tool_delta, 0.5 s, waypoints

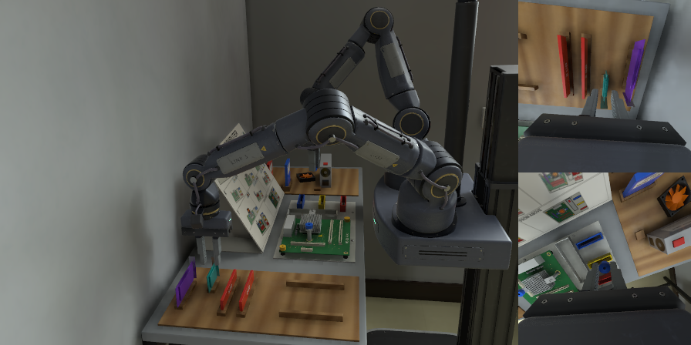R 154 547 1508, 0 100 1, 49 0 87, 21. L -149 595 1022, 0 100 0, -98 0 19, 24. Base. Camera 679, -2 35 94, 100 5 0

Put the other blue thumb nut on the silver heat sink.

R443355485501500439495 L500500500
